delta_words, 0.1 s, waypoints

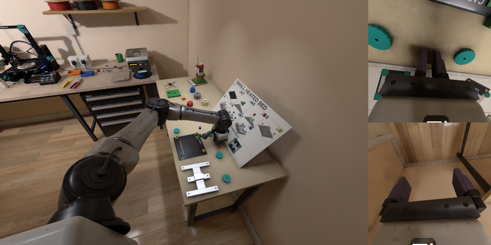R 218 525 -141, 0 100 0, -30 0 95, 94. L 195 646 500, 1 100 0, -26 0 97, 15. Base. Head 73 45. Camera 1462, 0 70 71, 100 0 0

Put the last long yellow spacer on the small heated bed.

R right 0 tipaway 0 L up 20 close 15 B500500500 E498500
